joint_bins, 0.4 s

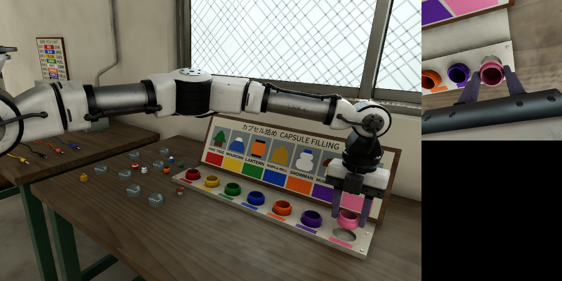R joints 16 94 101 54 -100 -83 -70, 741 -453 61, 0 -1 -100, 2 -100 1, 45. Torso joints 642. Base. Camera 137 -526 416, 75 58 -33, 62 -79 2

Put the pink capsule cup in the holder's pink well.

129 126 128 126 129 129 128 96 128 128 128 128
